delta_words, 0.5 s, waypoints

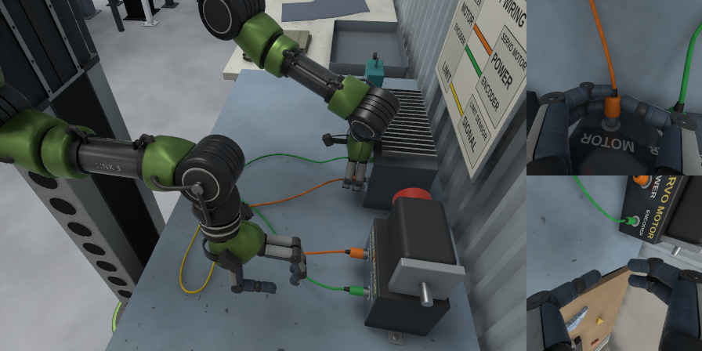R 19 508 254, 67 71 -22, 74 -66 11, 33, tips 0 -25 130, 12 25 131, -12 25 130. L 191 604 566, -8 99 -12, 21 14 97, 11, tips 0 14 127, 12 -10 130, -12 -16 130. Base. Camera 645, -3 71 70, 100 4 0

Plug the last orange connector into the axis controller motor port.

R right 0 open 1t500500500i500500500m500500500 L up 6 tipnear 1 tipright 2 close 11t500488492i500511493m500512494 B500500500
